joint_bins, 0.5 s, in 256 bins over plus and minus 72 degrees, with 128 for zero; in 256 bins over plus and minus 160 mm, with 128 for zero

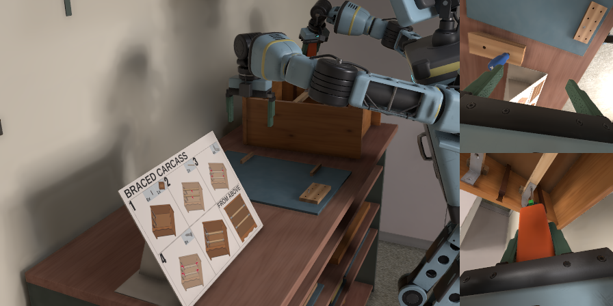R joints 133 74 -100 64 -107 88 -136, 485 -718 294, 23 -35 -91, 83 55 0, 42. L joints 123 16 -94 63 -79 97 -54, 587 118 273, 1 1 -100, -98 20 -1, 110. Torso joints 467. Base. Camera 326 1579 750, 20 -91 -36, -98 -21 -2

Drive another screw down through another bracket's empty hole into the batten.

127 128 128 128 128 127 128 74 128 128 128 128 128 128 128 255 128 128 128 128
